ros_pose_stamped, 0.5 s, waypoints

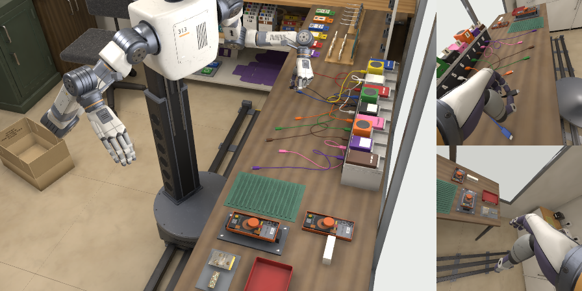R 360 -479 372, 0 0 -100, 100 0 0, 96, tips 15 -12 123, 21 106 124, 4 106 125, -13 107 122, -28 104 102. L 255 426 71, -17 -29 -94, -86 51 0, 3, tips 18 -34 106, 18 -58 108, 7 -45 65, -10 -43 58, -21 -41 53. Base. Camera 1319 -883 1237, -58 47 -66, 67 74 -6
right_pose: {position: {x: 0.3596, y: -0.4788, z: 0.3718}, orientation: {x: 0.707, y: 0.707, z: 0.000, w: 0.000}}
right_gripper: {position: 0.0960}
right_thumb: {thumb_x: 0.0150, thumb_y: -0.0120, thumb_z: 0.1231}
right_index: {index_x: 0.0211, index_y: 0.1056, index_z: 0.1242}
right_middle: {middle_x: 0.0040, middle_y: 0.1063, middle_z: 0.1253}
right_ring: {ring_x: -0.0125, ring_y: 0.1067, ring_z: 0.1216}
right_little: {little_x: -0.0281, little_y: 0.1044, little_z: 0.1022}
left_pose: {position: {x: 0.2549, y: 0.4262, z: 0.0710}, orientation: {x: 0.489, y: -0.855, z: 0.086, w: 0.150}}
left_gripper: {position: 0.0026}
left_thumb: {thumb_x: 0.0183, thumb_y: -0.0338, thumb_z: 0.1060}
left_index: {index_x: 0.0183, index_y: -0.0579, index_z: 0.1078}
left_middle: {middle_x: 0.0066, middle_y: -0.0449, middle_z: 0.0645}
left_ring: {ring_x: -0.0100, ring_y: -0.0427, ring_z: 0.0579}
left_little: {little_x: -0.0213, little_y: -0.0409, little_z: 0.0525}
base: {forward: 0.0000, left: 0.0000, turn_left: 0.000}

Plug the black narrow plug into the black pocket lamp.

right_pose: {position: {x: 0.3596, y: -0.4791, z: 0.3718}, orientation: {x: 0.707, y: 0.707, z: 0.000, w: 0.000}}
left_pose: {position: {x: 0.3173, y: 0.4190, z: 0.1143}, orientation: {x: 0.774, y: -0.610, z: 0.137, w: 0.101}}
left_gripper: {position: 0.0000}
left_thumb: {thumb_x: 0.0188, thumb_y: -0.0393, thumb_z: 0.1035}
left_index: {index_x: 0.0193, index_y: -0.0514, index_z: 0.1048}
left_middle: {middle_x: 0.0066, middle_y: -0.0449, middle_z: 0.0632}
left_ring: {ring_x: -0.0100, ring_y: -0.0426, ring_z: 0.0558}
left_little: {little_x: -0.0213, little_y: -0.0419, little_z: 0.0516}
